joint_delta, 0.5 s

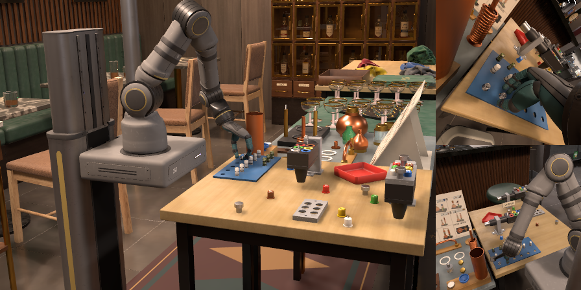R joints -10 31 56 139 -86 61 147, 278 227 13, 0 0 -100, 97 -26 0, 22, tips 12 22 104, 20 56 105, 5 56 105. Torso joints 519. Base. Camera 857 -1341 488, -38 89 -25, 92 38 -3

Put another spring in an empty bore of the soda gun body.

R500500500500500500500483t500508500i500490500m500491500
